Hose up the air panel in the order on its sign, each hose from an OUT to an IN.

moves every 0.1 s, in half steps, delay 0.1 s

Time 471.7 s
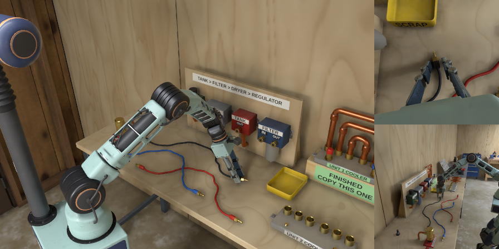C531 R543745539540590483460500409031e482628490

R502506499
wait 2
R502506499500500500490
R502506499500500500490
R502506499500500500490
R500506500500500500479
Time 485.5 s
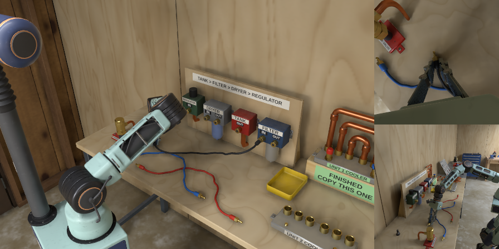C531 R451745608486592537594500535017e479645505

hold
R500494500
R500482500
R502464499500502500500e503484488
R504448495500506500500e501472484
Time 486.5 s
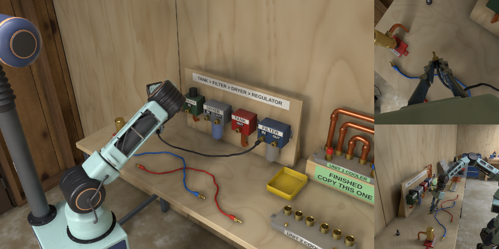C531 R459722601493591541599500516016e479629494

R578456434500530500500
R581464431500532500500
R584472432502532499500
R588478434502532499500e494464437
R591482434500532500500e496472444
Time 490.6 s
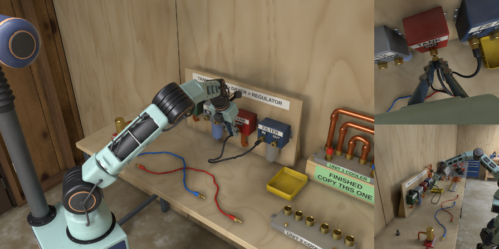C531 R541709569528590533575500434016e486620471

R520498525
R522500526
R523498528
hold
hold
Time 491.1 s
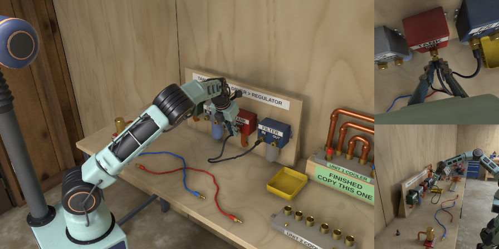C531 R541709569527591531575500434016e486622472

R524498530
R522498526
R523498528
hold
hold
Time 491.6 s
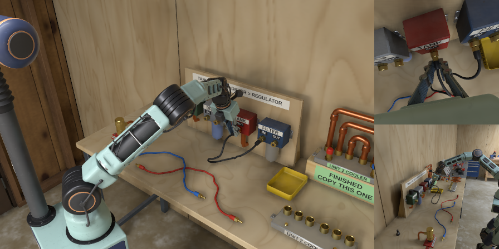C531 R542709570527591531575500434016e487622473

R516498518
R507500510e498490484
R501500502
R498500497
R495500494
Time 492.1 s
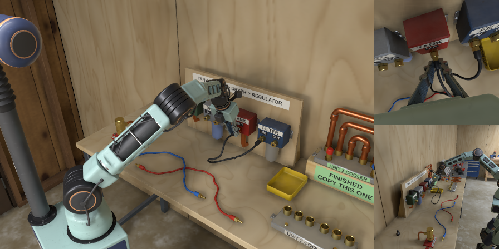C531 R542710570529590534575500434016e486621471

hold
R493498493
hold
hold
R499498498500500500500
hold
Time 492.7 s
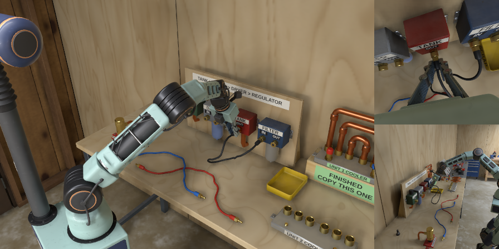C531 R541710570530589535575500434016e486620470

hold
hold
R500500500
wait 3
R500500500500500500525
hold
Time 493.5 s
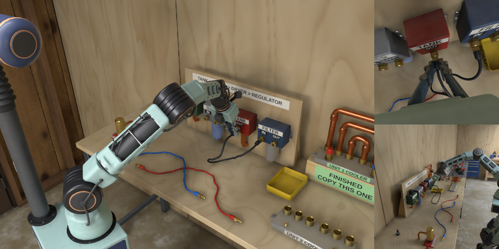C531 R541710570530589534575501434016e486620470

hold
hold
hold
hold
R498496497
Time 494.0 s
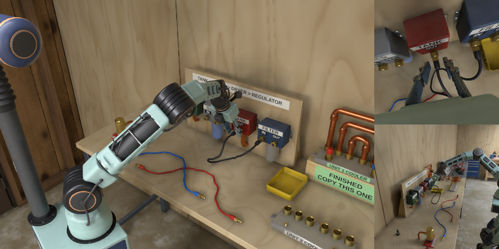C531 R541710570530589534575501434042e486620470

R490484490
R483470480500502500500
R472462468500508500500
R460462458498518501500
R445472444498536501500
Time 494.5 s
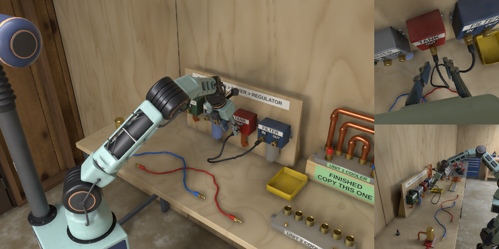C531 R537703565531589533572501431042e482614466

R435486431498552501500e419430497
R431500429497556502500e421444503
R431512429497558502500e428458510
R431524429498560504500
R432532430498560504500
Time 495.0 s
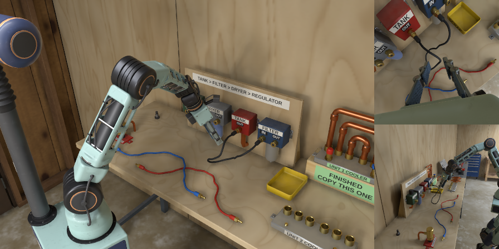C531 R519702546542590514532501405042e461597465

R436540433498558504500
R439548436498558504500
R441556436498558504500
R448562442500558503500
R455572448500558503500e523522538
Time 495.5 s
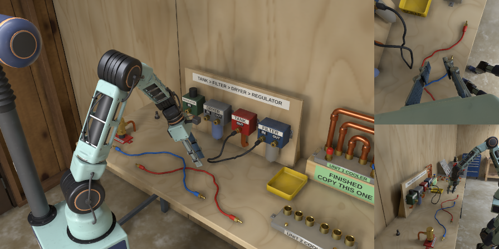C531 R502715529541591491478500402042e452594470

R464578454500556503500e535532541
R479570468500546503500
R492554481501530502500
R497538490500516500500
R501526494
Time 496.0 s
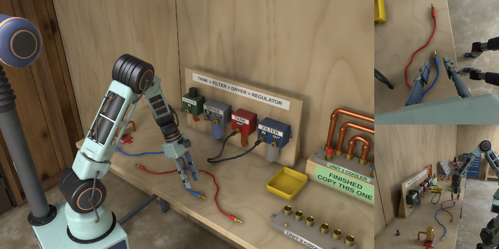C531 R495732519533591476441500419042e459601480

R500514500
R500508500
hold
hold
hold
R506506501500500500489
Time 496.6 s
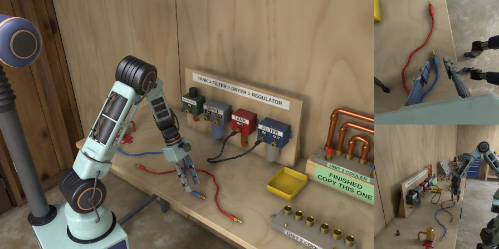C531 R495735519533591475440500420042e460603482

R508516501500502500500
R514530499500504500500
R516540498499506498500
R513534498
R508522497
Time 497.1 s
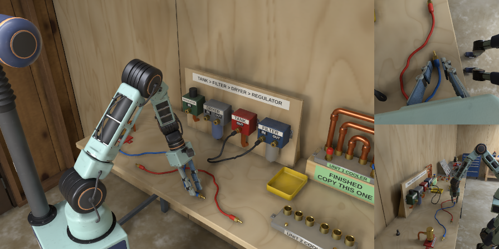C531 R498742519532591473437499422031e463607486

R502510496
R500506497
R502502499
hold
hold
R500500500500500500470
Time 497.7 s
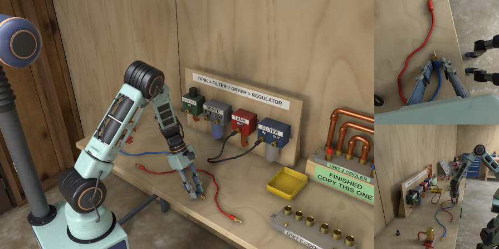C531 R499744518533591473437500422031e465609487

hold
hold
hold
hold
hold
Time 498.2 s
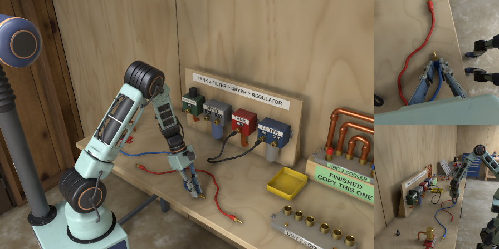C531 R499745518533591473437500422017e465609487

R502494503
R505482506
R510466510500496500500
R516452515500486500500e493478470
R528436522500472500500
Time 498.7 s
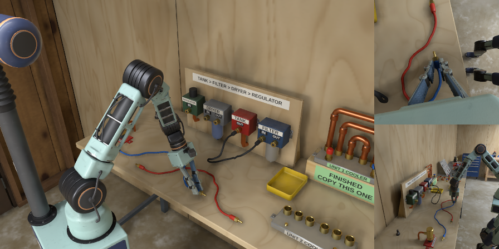C531 R500741520533591474438500421016e464607486

R540420525500456500500
R553412526500446500500
R566416519502442499500
R578428513502440499500
R588438505500440500500
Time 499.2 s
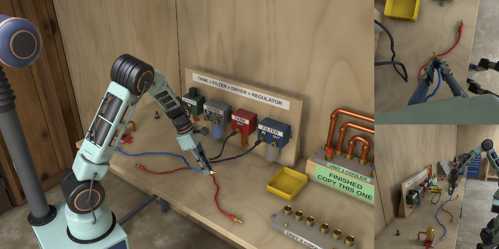C531 R512720526541591490475500403016e459598472

R593450499500442500500e524498438
R599462497500442500500e540510436
R602474498500440500500e555524440
R604482504500440500500e571540441
R605494513500440497500e586560445
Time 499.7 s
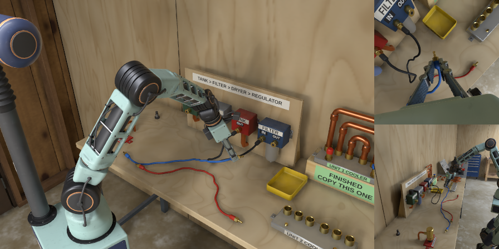C531 R538707526539591512530500405016e467599455

R605506523500440497500
R592512528500446497500
R565514532502458499500
R541512529500472497500
R523510525500488497500
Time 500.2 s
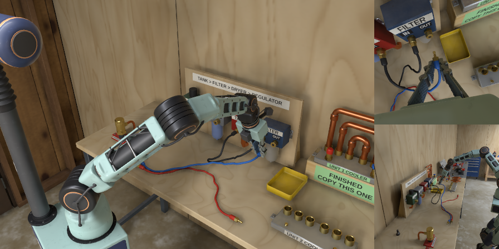C531 R564708531528591530572501430016e490619446

R515506517
R507502507
R502500503500498500500
hold
hold
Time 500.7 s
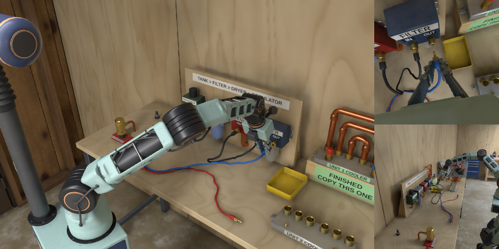C531 R568710535527591532576500435016e493624448

hold
R505496504
R511494509498498501500
R515494514
R515496514
R511498512
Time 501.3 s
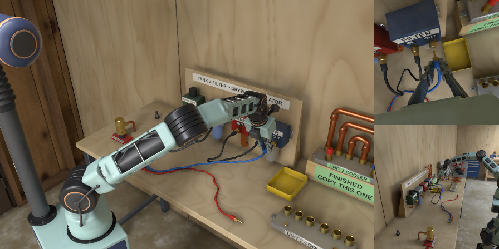C531 R570709536526591532576500436016e494626451

R507502507
R505502506
R506502508
R507500510
R507500510
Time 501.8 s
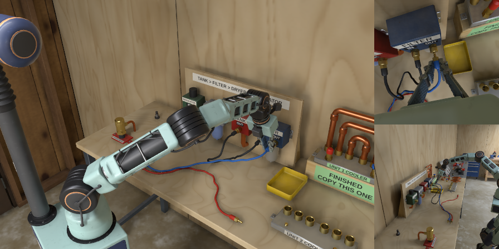C531 R572709539526591531576500435016e495628453

hold
hold
R511498515
R515498521
R519498526
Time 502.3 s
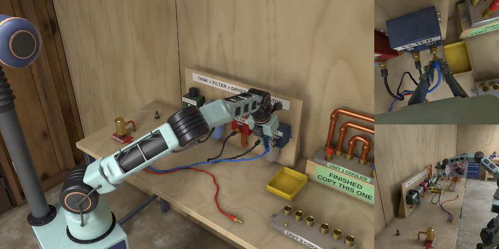C531 R573709539525592531576500435016e496630455

R516496523
R520496528
R522496531
R523496532
R522498531
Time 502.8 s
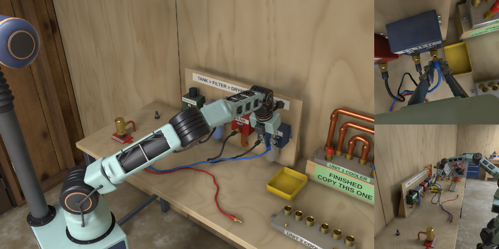C531 R574709541524593529576500435017e497633460

hold
hold
R515496521
hold
hold
R509496513
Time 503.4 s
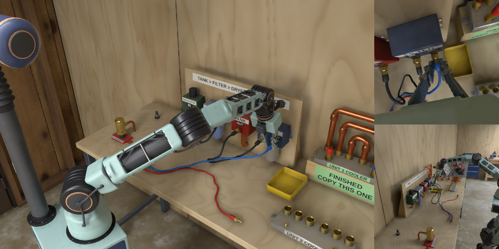C531 R575709542524593529576500435016e497634461

R502498506e499492478
R497498500
R495498496
R494498495
R491496494
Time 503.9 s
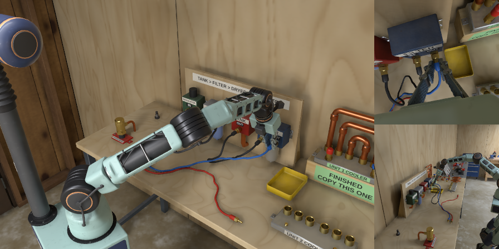C531 R575709542527591531576500435016e497632457

hold
hold
R499496498500500500500
hold
hold
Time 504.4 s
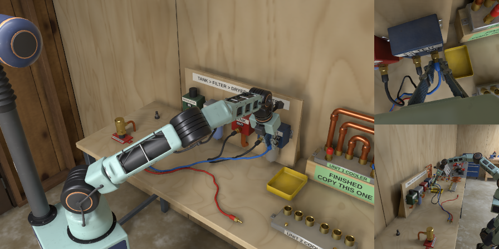C531 R575709542527591532576500435016e497632457

hold
R499498498
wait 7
R500498500
R500500500500500500525
hold
hold
hold
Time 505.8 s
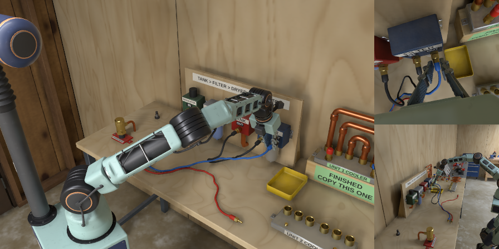C531 R575709542527591532576500435027e497632457

hold
hold
R495492496
R487480489500500503500
R473466483500496503500
